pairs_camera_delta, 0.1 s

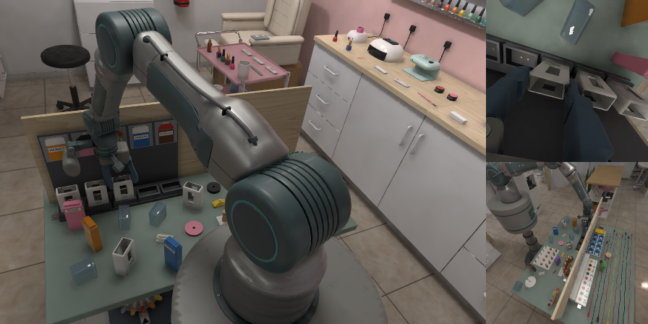R -417 68 1084, -14 72 67, -90 18 -39, 60. Base. Camera 878, 12 -77 -63

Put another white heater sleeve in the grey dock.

position x=+0 y=+1 z=+1 rotation rx=+0.1 ry=+0.0 rz=+0.0 grip=+15 | base forward=+0 left=+0 turn_left=+0.0
